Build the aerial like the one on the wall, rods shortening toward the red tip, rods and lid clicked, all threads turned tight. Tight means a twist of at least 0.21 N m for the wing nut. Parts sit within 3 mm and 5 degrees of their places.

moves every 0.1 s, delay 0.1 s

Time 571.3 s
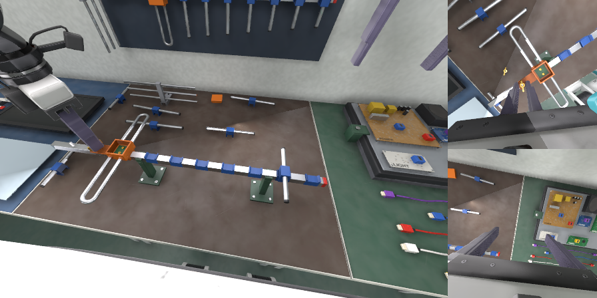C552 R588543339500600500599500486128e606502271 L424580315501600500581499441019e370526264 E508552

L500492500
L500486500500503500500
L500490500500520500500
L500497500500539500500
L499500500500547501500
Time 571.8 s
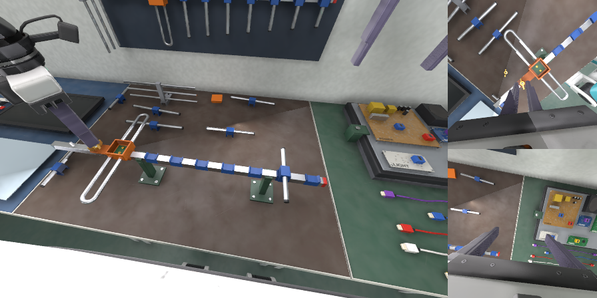C552 R588543339500600500599500486128e606502271 L424576315501600500559499419019e370526264 E508552

L500500500500548501500
L500500500500549500500
L500501500500549500500
L500500500500548500500
L500500500500548500500e500497499
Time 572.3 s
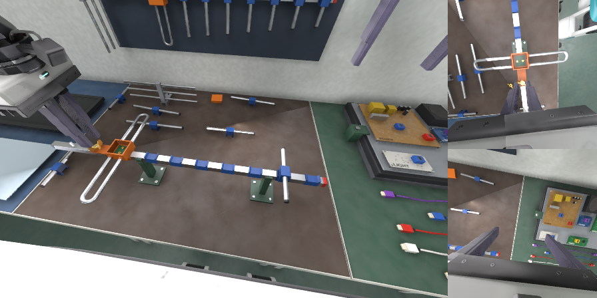C552 R588543339500600500599500486128e606502271 L424576315500600500462500407019e371527265 E508552

L500500500500549500500
L498500500500546500500
L489500499500531500500
L479498499500515501514
L473498498500512502500
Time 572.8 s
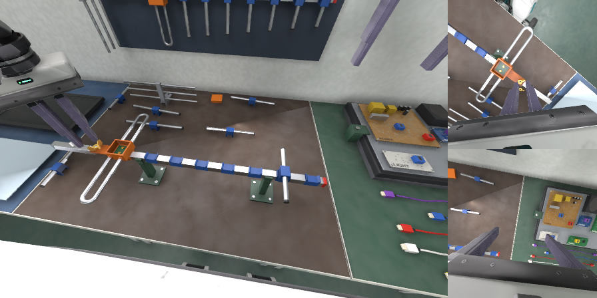C552 R588543339500600500599500486128e606502271 L417576315499600500416499445019e369527262 E508552

L472498499500515503500
L471498499500517503500
L471498499500517503500
L471499498499517504500
L471500498499517504500
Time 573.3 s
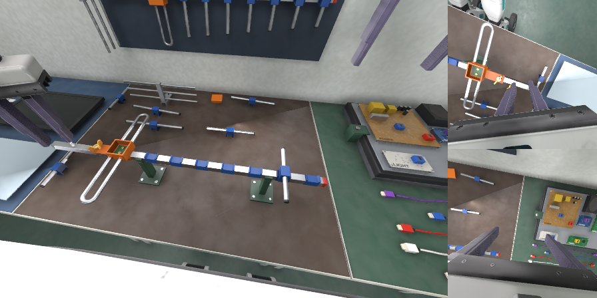C552 R588543339500600500599500486128e606502271 L403575314494600501404494471033e367531254 E508552

L472502498499517503500
L473506499499517503500
L476513500499518504500
L480519500499517504500
L485526500499514503500
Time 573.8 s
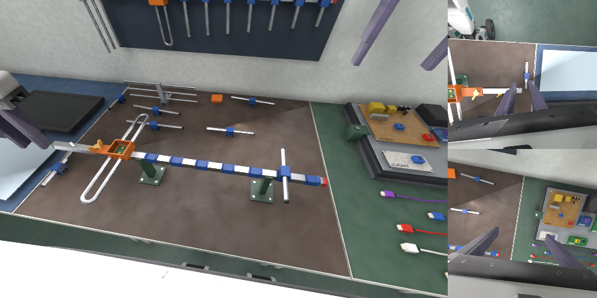C552 R588544339500600500599500486128e606502271 L389580313488599501401488504033e365534247 E508552

L489531501499511502500
L492532501500506501500
L495530500
L497524500
L498517501
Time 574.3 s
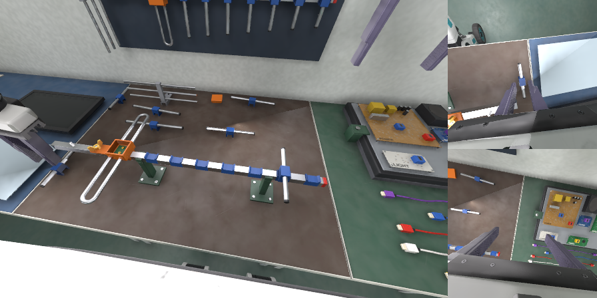C552 R588543339500600500599500486128e606502271 L385597313486599502402486514033e364535243 E508552

L499509501
L500503500500500500500
hold
L500499500
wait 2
L499506499
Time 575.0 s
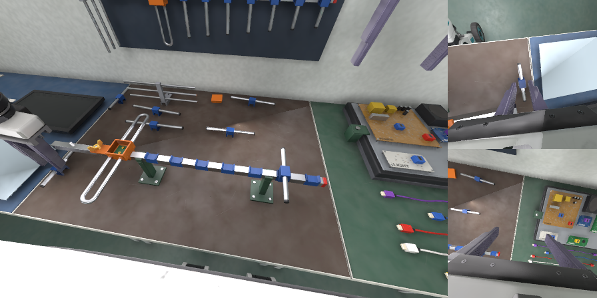C552 R588544339500600500599500486128e606502271 L384599314486599502402486514033e364536243 E508552

L498512499
L498512499
L499508500
L500504500
hold
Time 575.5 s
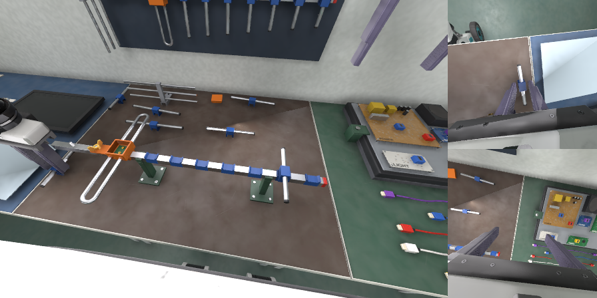C552 R588544339500600500599500486128e606502271 L384604313486599502402486514033e364536243 E508552

hold
L500500500500500500467
hold
hold
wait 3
L500489500
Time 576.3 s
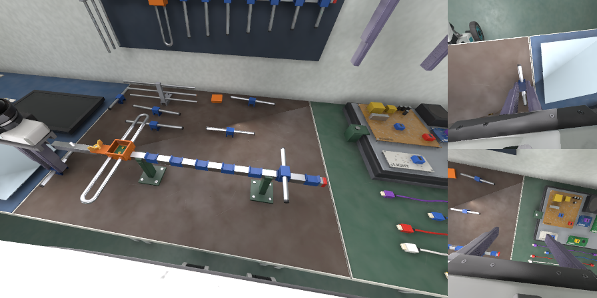C552 R588544339500600500599500486128e606502271 L384603313486599502402486514019e364536243 E508552

L500476500
L501468500
L504464499
L509462499499500499500
L516463498
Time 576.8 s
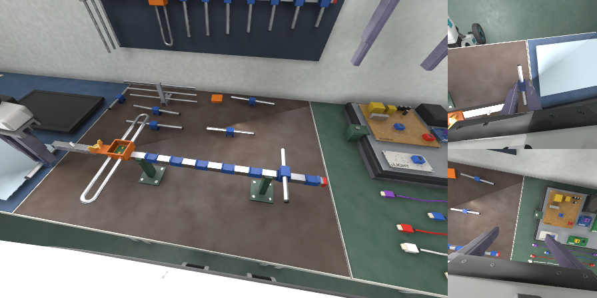C552 R588544339500600500599500486128e606502271 L385588313487599502402486514019e364535245 E508552

L524468498
L532473497500500499500
L540479495
L547485494499500498500e508487523
L550491494e509484525
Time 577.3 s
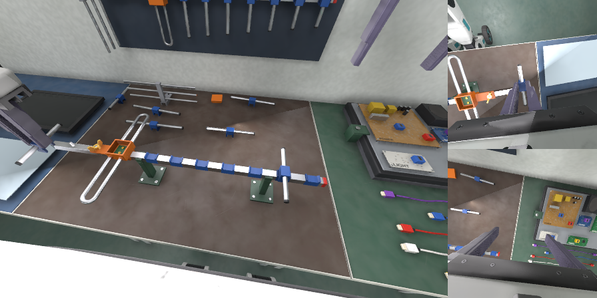C552 R588544339500600500599500486128e606502271 L402573311488599502402488515019e367530256 E508552

L550495494
L550499494499500498500
L549500495
L546500495500501498500
L545500495500501498500
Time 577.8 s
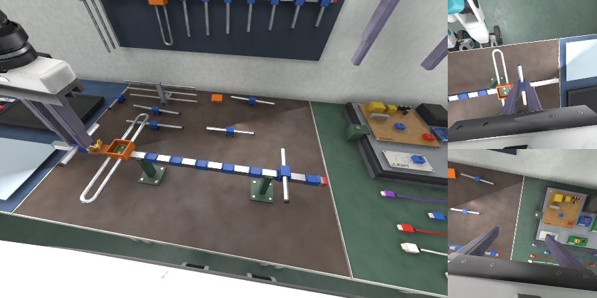C552 R588543339500600500599500486128e606502271 L430571308490599501402490515019e375522272 E508552

L545500495500500498500e521485527
L545501495500500498500e524484527
L547500494500500498500e528485528
L550500494499500498500e534486530
L552500494499500498500e538486529
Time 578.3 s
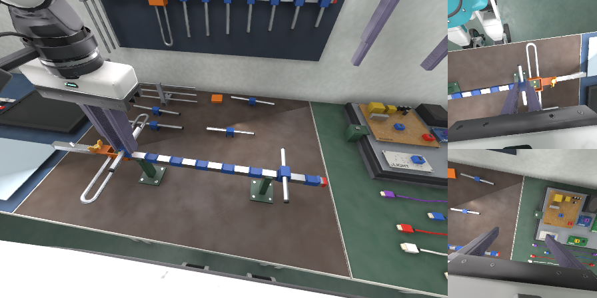C552 R588543339500600500599500486128e606502271 L455571305492600501402492515019e391513288 E508552

L553500494500500498500e541487527
L552500494500500498500e543489524
L552500495500500498500e544489520
L552500495500500498500
L552499494500500498500
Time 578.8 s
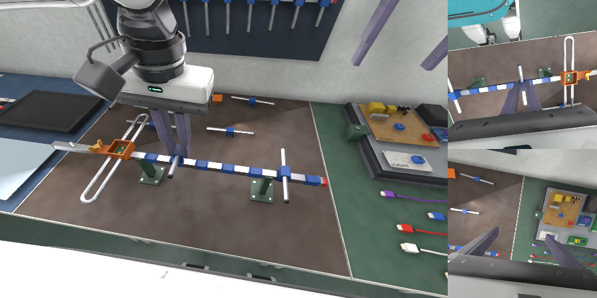C552 R588543339500600500599500486128e606502271 L484571302494600500401494515019e416507301 E508552

L552499493500501498500
L552500494500501498500e547495507
L552500494500500498500e547495503
L552500494500500498500e547497500
L552500494500500498500e547499498
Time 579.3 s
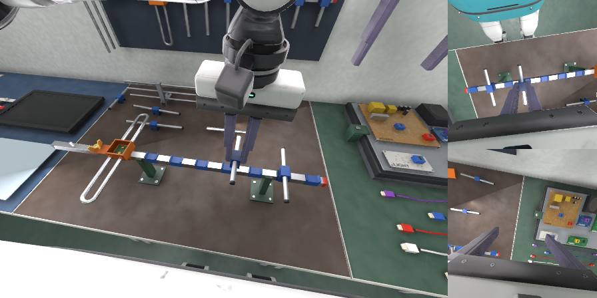C552 R588543339500600500599500486128e606502271 L513571298496600499401496516019e444504305 E508552

L552500495501500498500e547501495
L552500495501500498500e546502491
L551501495500500498500e545503488
L544503496500500498500e538504488
L534507497
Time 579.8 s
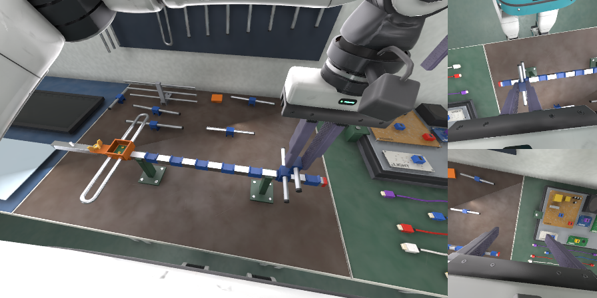C552 R588543339500600500599500486128e606502271 L542571295498600499401499516019e470506300 E508552

L520512499
L509514500
L503508500
L500502500
hold
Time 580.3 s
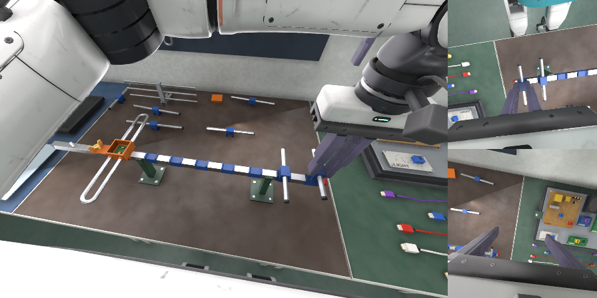C552 R588543339500600500599500486128e606502271 L550576294499600499401500516019e475509298 E508552

hold
L500503500500500498500
L500507500501500497500
L500510500
L500511500
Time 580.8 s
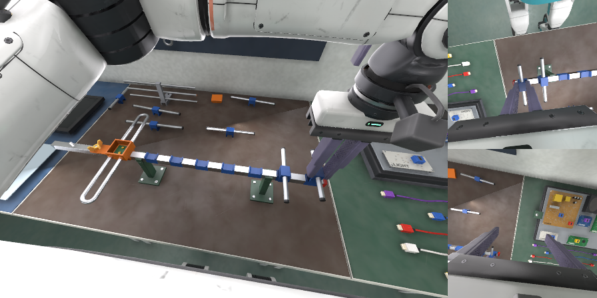C552 R588543339500600500599500486128e606502271 L550579294502600500401502516019e474510300 E508552

L500510500
L500510500
L500510500
L500514500
hold
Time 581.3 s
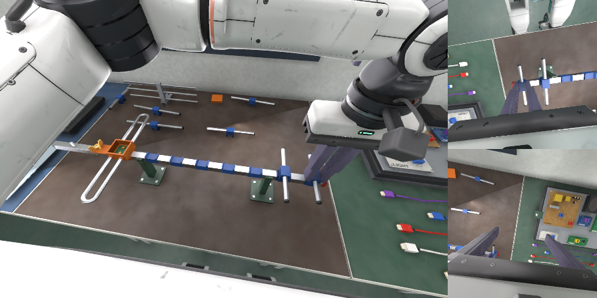C552 R589543339500600500599500486128e606502271 L550582294502600501401502516019e474512301 E508552

L500514500
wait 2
L500506500e499499500
L500499500e498496499
L500498500e498496499
Le499498500
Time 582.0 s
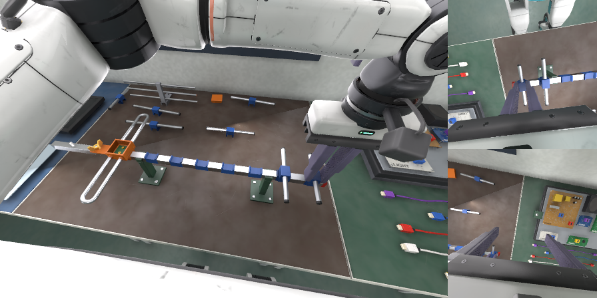C552 R588544339500600500599500486128e606502271 L550581294502600500401502516019e474511300 E508552

hold
hold
L500498500500500499513
hold
hold
hold
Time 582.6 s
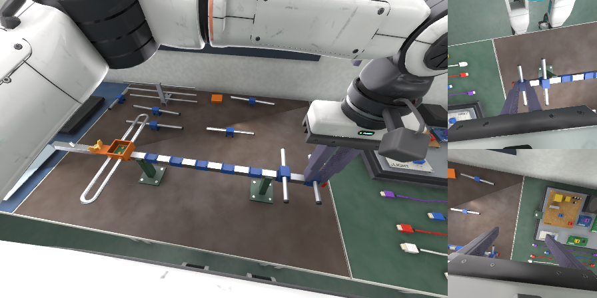C552 R588544339500600500599500486128e606502271 L550582294502600500401502516021e473511300 E508552

hold
L500500500
hold
hold
L500488500
L499476501500499500500
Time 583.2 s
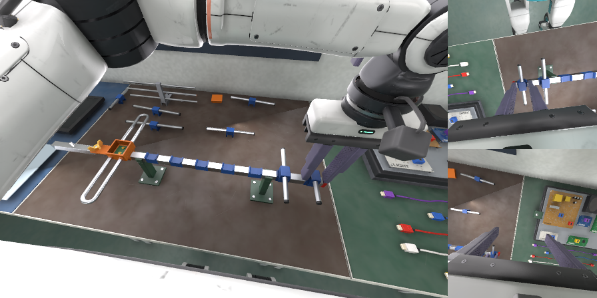C552 R588544339500600500599500486128e606502271 L550580294503600500401503516032e473510300 E508552

L496470504500493500500
L493471509499486501500
L488481517499483501500e490488499
L483494522499482500500
L481503524500481500500
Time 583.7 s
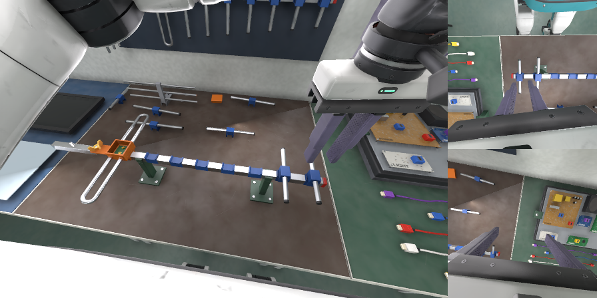C552 R588544339500600500599500486128e606502271 L546567300502600500400502495032e468504300 E508552

L481510524500481501500
L482513524500482501500
L482515524500482500500
L482515523500481500500e484504506
L482516523499481501500e486505505
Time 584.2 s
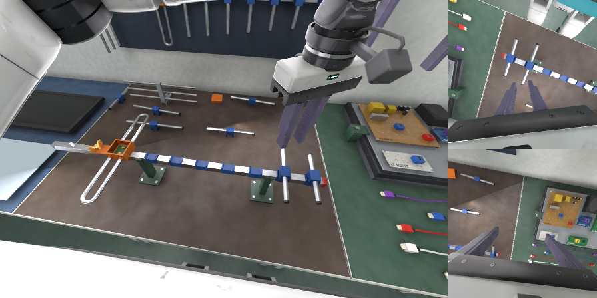C552 R588544339500600500599500486128e606502271 L535573313502600500409502459032e459507304 E508552

L483516522500482501500e487504504
L483516523500482500500
L483515523500482500500
L482516523500482500500
L483517522500482500500
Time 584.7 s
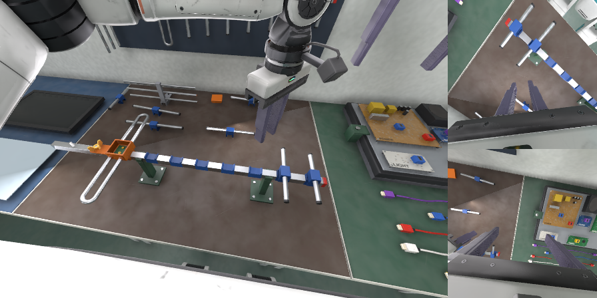C552 R588543339500600500599500486128e606502271 L526582325501600500428501430032e451510307 E508552

L483516522500481501500
L483516522500481501500
L483516523500482500500e492505502
L483516523500482500500
L483515523500482501500
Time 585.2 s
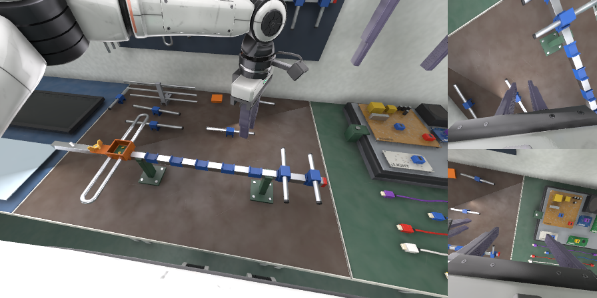C552 R588543339500600500599500486128e606502271 L516591338501600500458500409032e447515308 E508552

L483516522500483501500
L484515521501484500500
L486513517501489500500
L490509513500495500500
L495505506
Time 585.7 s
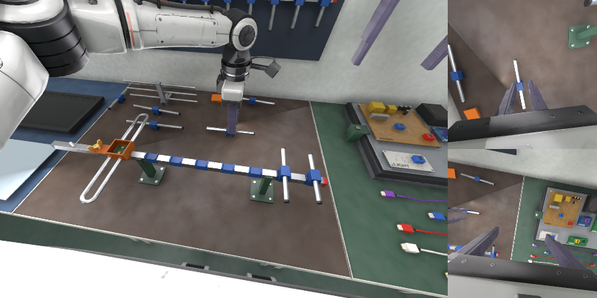C552 R588543339500600500599500486128e606502271 L507599349500600500484500401032e444520310 E508552

L499501502
hold
hold
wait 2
L500505500
L500510499
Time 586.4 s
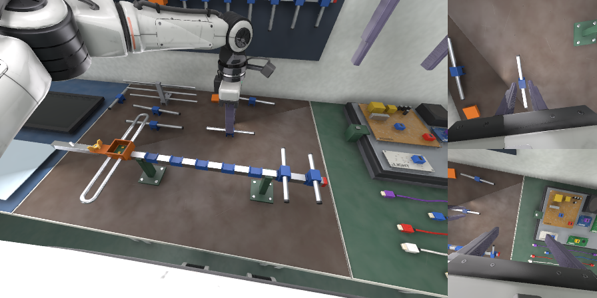C552 R588543339500600500599500486128e606502271 L507600350500600500484500401032e444520310 E508552

L500511499
L500508500
hold
L500501500
L500500500500500500468
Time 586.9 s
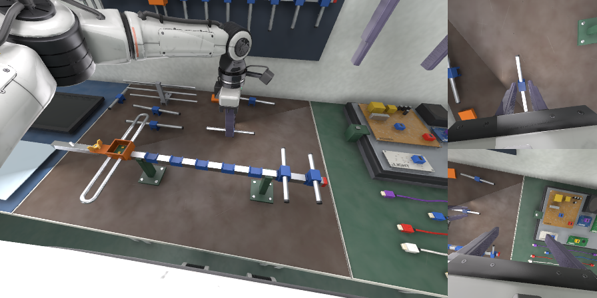C552 R588543339500600500599500486128e606502271 L507604350500600500484500401032e444522310 E508552

hold
hold
hold
hold
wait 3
L500488500500499500500e500490498
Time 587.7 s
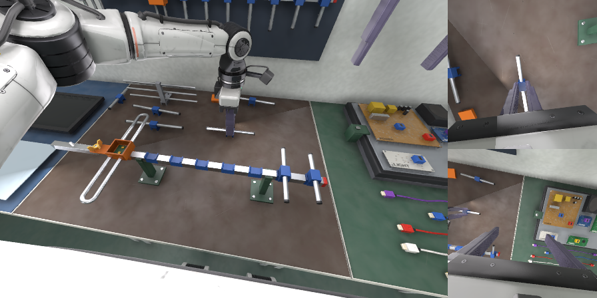C552 R588543339500600500599500486128e606502271 L507603350500600500484500401019e445522310 E508552

L500477499500497500500
L500473495500491500500
L499475492500485500500
L499477490500483500500
L499481487500482500500
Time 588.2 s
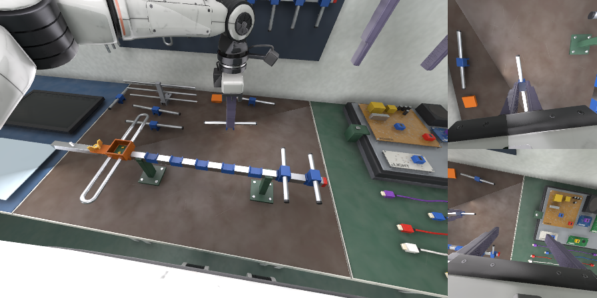C552 R588543339500600500599500486128e606502271 L506591347500600500504500400019e442514308 E508552

L499484484499482500500
L499486483499482500500e495484495
L499487482499481500500
L499488481500481500500
L499490480500482500500
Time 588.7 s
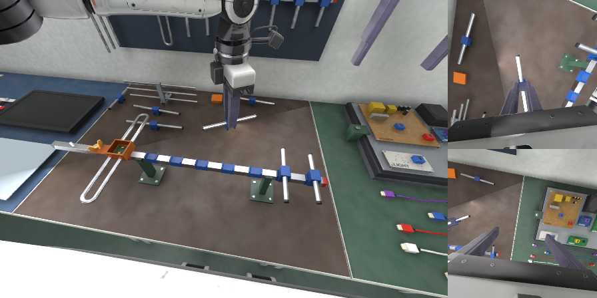C552 R588543339500600500599500486128e606502271 L506583337500600500539500408019e438506305 E508552

L499491480499482500500
L499492479499482500500
L499492479499482500500e496486493
L499492479499482501500
L499493479500482501500
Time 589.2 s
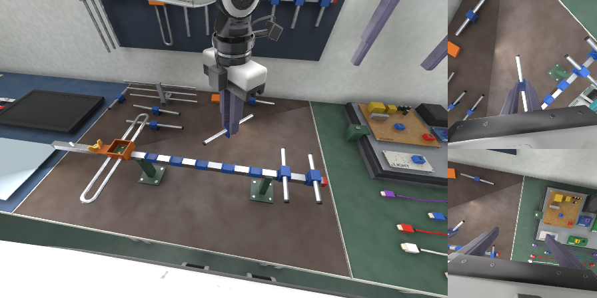C552 R588543339500600500599500486128e606502271 L505578325500600500571500429019e435499302 E508552

L499494479500482500500
L499493479500481499500
L499493479499481500500
L499493478499482500500e498486491
L499493478500482500500e498484490
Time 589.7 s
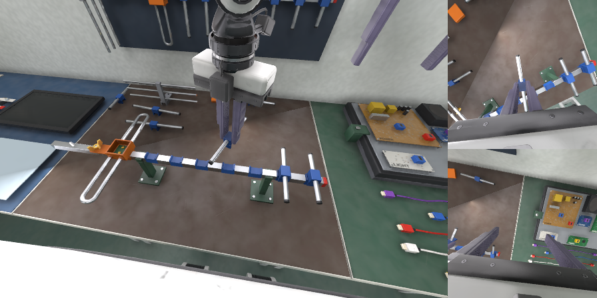C552 R588543339500600500599500486128e606502271 L505574314500600500589500455019e433492298 E508552

L498494478500482500500e498486490
L498497478499483500500e498488491
L498500478499484500500
L499506484499490500500
L500511492500496500500
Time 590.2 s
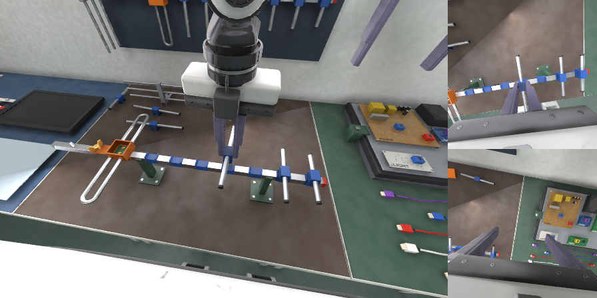C552 R588544339500600500599500486128e606502271 L504574303500600500599500483019e432486293 E508552

L501509497
L500503499
hold
hold
L500504501
